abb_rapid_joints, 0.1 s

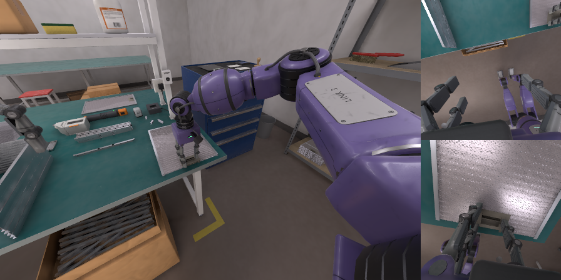R joints 127 69 -100 94 -80 70 -129, 651 -180 28, 1 0 -100, -2 -100 0, 52. L joints 152 86 -88 111 -62 99 -122, 519 191 302, 0 0 -100, 0 -100 0, 128. Torso joints 276. Camera 217 -42 464, 69 -39 -61, -49 -87 0
T_ROB_R: MoveAbsJ [126.8,69.1,-100.2,93.6,-80.4,70.2,-129.2], vmax, fine, tool0;
T_ROB_R: g_MoveTo 51.9;
T_ROB_L: MoveAbsJ [152.1,85.6,-88.5,110.8,-62.2,99.3,-121.6], vmax, fine, tool0;
T_ROB_L: g_MoveTo 128.0;
Set_torso [275.7];

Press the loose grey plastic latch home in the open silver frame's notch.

T_ROB_R: MoveAbsJ [125.8,68.5,-100.6,93.1,-80.9,69.4,-129.2], vmax, fine, tool0;
T_ROB_R: g_MoveTo 51.5;
T_ROB_L: MoveAbsJ [152.0,85.4,-88.6,110.4,-62.3,99.3,-121.8], vmax, fine, tool0;
